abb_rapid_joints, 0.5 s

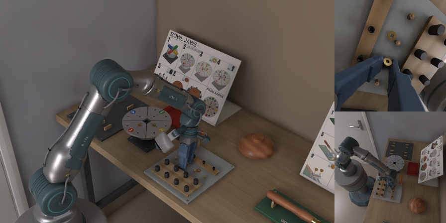R joints 53 30 101 -5 60 -108, 321 -412 12, -17 11 -98, -83 52 20, 17. Torso joints 75. Base. Camera -977 -443 1202, 81 6 -59, 6 -100 -1
MoveAbsJ [52.8,30.4,100.6,-4.8,59.8,-108.1], vmax, fine, tool0;
g_MoveTo 16.6;
Set_torso [75.2];
Set_base [0.0,0.0,0.0];

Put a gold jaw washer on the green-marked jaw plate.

MoveAbsJ [52.7,29.1,100.1,-4.7,61.6,-108.3], vmax, fine, tool0;
g_MoveTo 12.7;
Set_base [0.2,0.0,0.0];
